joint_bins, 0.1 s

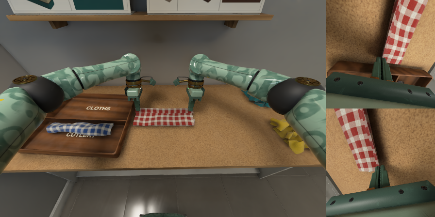R joints 100 20 -94 63 137 -114 -9, 586 -140 864, -22 2 -98, 98 0 -22, 2. L joints 101 18 -94 61 137 -115 -8, 587 130 864, -22 0 -98, -98 -1 22, 2. Torso joints 232. Base. Head 0 46. Camera 194 0 1267, 70 0 -72, 0 -100 0

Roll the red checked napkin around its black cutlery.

126 126 128 122 129 127 125 7 127 126 127 123 129 126 127 7 128 128 128 128 128 128
